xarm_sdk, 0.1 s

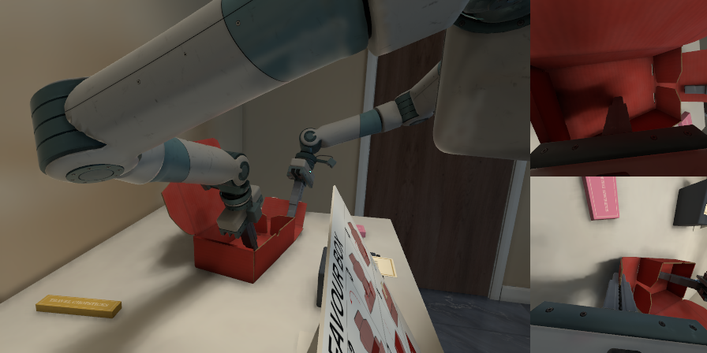R 537 -271 40, -8 55 -83, -13 82 56, 2. L 519 -51 15, 7 -43 -90, 13 -89 44, 0. Base. Camera 55 575 393, 55 -80 -23, -82 -57 2
right.set_servo_cartesian([537.3, -270.5, 40.2, 145.9, 0.2, -171.2])
right.set_gripper_position(16)
left.set_servo_cartesian([519.4, -50.6, 15.3, 154.2, -0.1, 8.5])
left.set_gripper_position(0)
base.move(0.0, 0.0, 0.0)

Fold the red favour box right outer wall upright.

right.set_servo_cartesian([538.1, -272.2, 41.1, 145.9, 0.1, -171.2])
right.set_gripper_position(0)
left.set_servo_cartesian([519.3, -49.3, 1.3, 154.8, -0.1, 8.6])
